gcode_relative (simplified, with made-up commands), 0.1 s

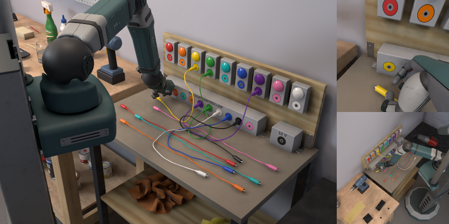R 493 483 883, -9 51 -86, 98 18 0, 8, tips 18 30 107, 18 64 108, 7 44 74. Base. Camera -62 -852 1656, 35 79 -51, 91 -41 -1

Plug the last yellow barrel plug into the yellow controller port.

G91 G1 X0.0 Y0.0 Z-3.6 A0.0 B0.0 C0.0 S8.8
